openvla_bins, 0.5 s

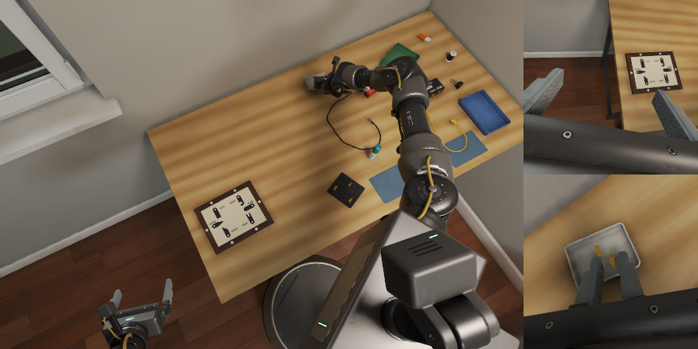R 261 -398 1366, -2 -35 94, 100 -4 0, 20. L -280 275 765, -14 -39 91, 98 -20 7, 110. Base. Camera 1188, -1 -36 -93

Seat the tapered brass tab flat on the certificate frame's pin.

137 179 90 120 104 59 45 128 128 128 128 128 128 255 128 128 128
